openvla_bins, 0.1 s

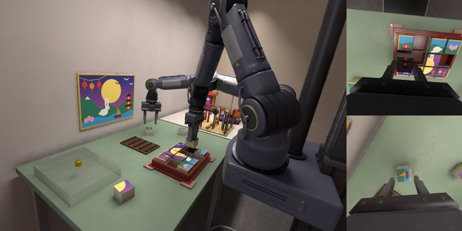R -138 39 1008, -10 96 27, 96 2 27, 53. L 90 103 789, -10 96 27, -53 18 -83, 45. Base. Camera 404, 10 -96 -27

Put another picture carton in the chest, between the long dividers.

128 130 129 128 128 128 124 128 133 129 128 128 128 99 128 128 128
